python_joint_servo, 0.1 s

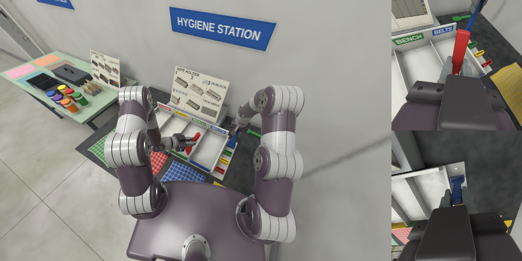R joints -4 48 -3 103 -7 25 29, 516 -170 185, 13 -4 -99, -33 -95 0, 27. L joints 15 33 37 118 -66 -63 -8, 406 91 193, 48 -71 -51, -82 -57 1, 23. Torso joints 828. Base. Camera 15 12 868, 57 9 -82, 16 -99 0
right.servo_j([-0.065, 0.841, -0.056, 1.805, -0.119, 0.430, 0.502])
right.gripper.move(0.027)
left.servo_j([0.255, 0.579, 0.642, 2.063, -1.156, -1.094, -0.142])
left.gripper.move(0.023)
torso.move(0.828)
base.move(0.000, 0.000, 0.000)

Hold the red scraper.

right.servo_j([-0.065, 0.853, -0.050, 1.799, -0.122, 0.417, 0.506])
right.gripper.move(0.017)
left.gripper.move(0.013)
